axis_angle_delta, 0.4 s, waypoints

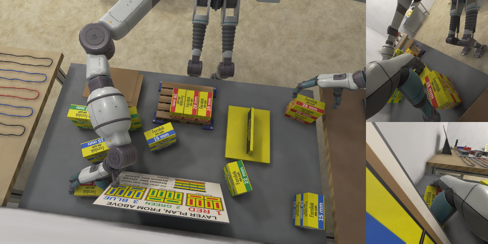R 998 -502 22, 49 -12 -86, -5 -99 11, 119, tips 25 -19 149, 32 141 148, 5 135 152. L 580 391 161, 25 -8 -97, 32 95 1, 119, tips 22 23 147, 30 -139 148, 6 -140 149. Camera 1075 -135 1037, -38 -2 -93, -6 100 1

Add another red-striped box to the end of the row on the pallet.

right position: 0.2 -0.2 1.2; rotation: -1.00 -0.07 -0.02 1.1; thumb: -0.4 0.4 0.1; index: -0.2 -0.8 0.3; middle: 0.0 -0.1 0.0
left position: 0.3 -0.1 -0.1; rotation: 0.29 0.95 0.07 0.3; thumb: 0.0 0.0 0.0; index: 0.0 0.0 0.0; middle: -0.1 -0.1 0.0
